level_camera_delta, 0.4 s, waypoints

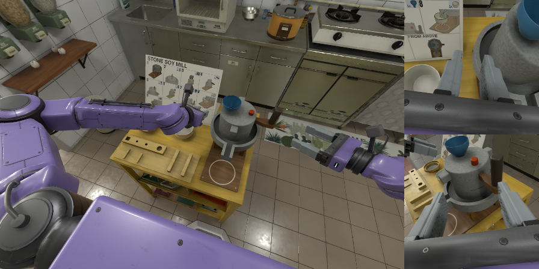R 311 418 276, -60 31 74, 77 0 63, 70. L -1 487 438, 43 60 67, 84 1 -54, 28. Base. Head 18 56. Camera 727, 0 83 56, 100 0 0

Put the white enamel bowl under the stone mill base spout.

R500500500 L447642533503469501500 B500500500 E500500
